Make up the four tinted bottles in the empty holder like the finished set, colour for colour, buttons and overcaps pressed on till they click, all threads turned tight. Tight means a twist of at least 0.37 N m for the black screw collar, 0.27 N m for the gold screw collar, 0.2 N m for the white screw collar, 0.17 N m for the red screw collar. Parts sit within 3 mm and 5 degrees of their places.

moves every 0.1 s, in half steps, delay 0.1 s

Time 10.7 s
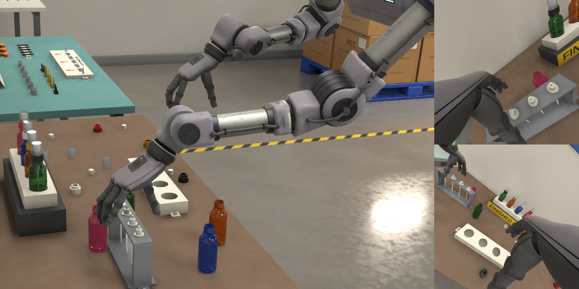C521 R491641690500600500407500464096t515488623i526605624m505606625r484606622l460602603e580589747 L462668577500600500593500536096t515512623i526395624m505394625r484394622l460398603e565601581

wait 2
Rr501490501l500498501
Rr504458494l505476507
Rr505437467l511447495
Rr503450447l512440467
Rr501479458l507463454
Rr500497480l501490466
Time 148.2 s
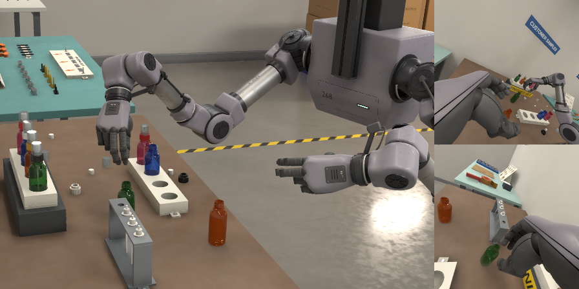C521 R451661636512599494486496401027t515526624i522568625m505568625r489540566l473538559e504658700 L549639585459534585590500543062t515491625i524415625m505414625r489460566l473463560e651666592

R507502392504526504500
R513500389506526505500r500500499
R517500390506524508500
R523504393505522510500
R525508403506518511500
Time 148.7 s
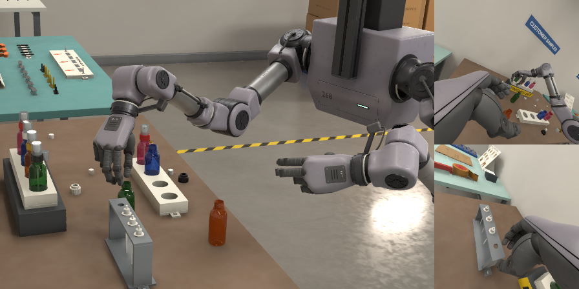C521 R454661607508600497463500407030t515524624i522569625m505569625r489540566l473538559e515645679 L549639585459534585590500543062t515491625i524415625m505414625r489460566l473463560e651666592

R524512416505514510500
R519514436503510508500
R511514461502508507500
R508510480
R501506493
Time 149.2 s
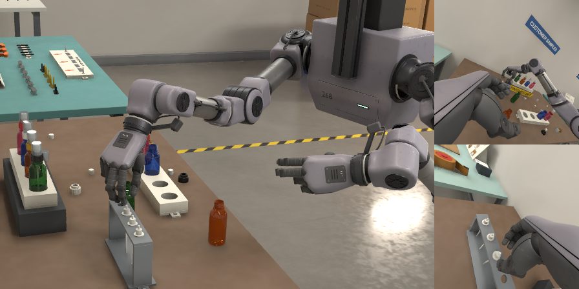C521 R459664589501600500453500412030t515524624i522569625m505569625r489540566l473538559e522633669 L549639585459534585590500543062t515491625i524415625m505414625r489460566l473463560e651666592

R500502497
hold
hold
hold
R500508500
R499516499
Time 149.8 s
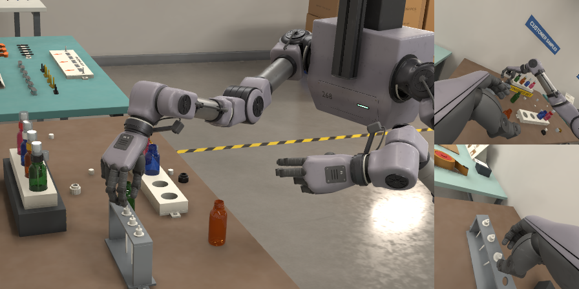C521 R459664589500600500453500412030t515524624i522569625m505569625r489540566l473538559e523633668 L549639585459534585590500543062t515491625i524415625m505414625r489460566l473463560e651666592

R497526500501500501500
R497530500t500501500i500499500m500499500
R500524500t500504500i500495500m500495500
R500514500
Rt500504500i500495500m500495500
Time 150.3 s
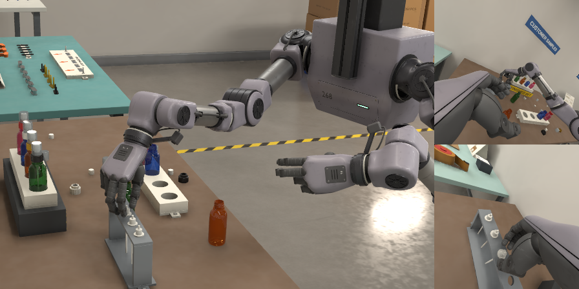C521 R459671589500600500453500412025t515527624i522567625m505566625r489540566l473538559e523635669 L549639585459534585590500543062t515491625i524415625m505414625r489460566l473463560e651666592

Rt500504500i500495500m500495500
Ri500495500m500495500
R500500500t500504500i500495500m500495500
Rt500504500i500495500m500495500
Rt500504500i500495500m500495500
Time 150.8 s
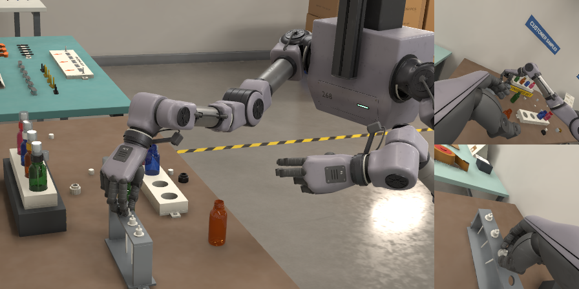C521 R459671589500600500453500412012t515532624i522559625m505559625r489540566l473538559e523635669 L549639585459534585590500543062t515491625i524415625m505414625r489460566l473463560e651666592

Rt500504500i499495500m500495500
R500500500t500501500i500497500m500499500
R500492500t501507498i500497499m500497498
R500480500t502514495i500494497m500494496r500500497l500500498
R500454500t502515495i499493497m500492496
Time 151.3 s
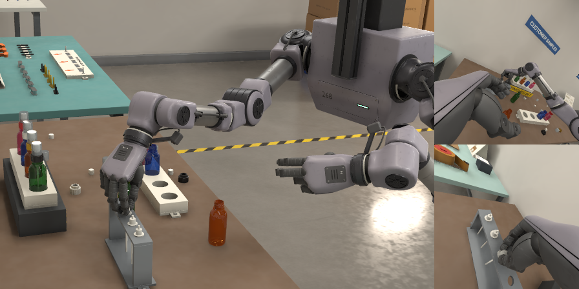C521 R459670589500600500453500412007t515534624i521556626m505557626r489540566l473538559e523634669 L549639585459534585590500543062t515491625i524415625m505414625r489460566l473463560e651666592

R501432501t501511496i500494497m500493496r500500497l500500498
R501416499t501510497r500500497l500500498
R501412499i499492497m500498499l500500498
R500418500r500500497l500500498
R500436500
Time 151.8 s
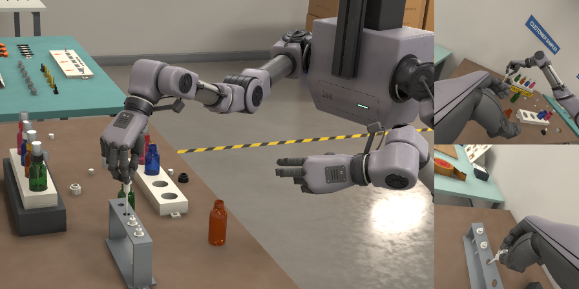C521 R459650588499600500453500412005t515536624i521557625m505554624r489540561l473538555e521626667 L549639585459534585590500543062t515491625i524415625m505414625r489460566l473463560e651666592

R500460500r500501497l500501498
R499484501
hold
R500500500r500501499l500501498
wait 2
R492496514499500499500r500501499l500501499
